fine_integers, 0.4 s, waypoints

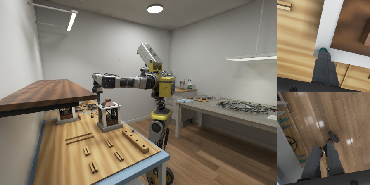R 329 -349 290, 0 0 -100, -56 -83 0, 14. L 434 335 236, 0 0 -100, -87 50 0, 0. Base. Camera -348 1115 486, 45 -88 -17, -89 -45 -1
32946,-34918,29036,-30009,9205,5,1427,43372,33478,23634,-15733,27187,-83,0,0,0,0

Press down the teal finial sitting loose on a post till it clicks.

32952,-34914,29040,-30009,9204,4,1427,43374,33566,22214,-15745,27197,-7,0,-1,-2,1
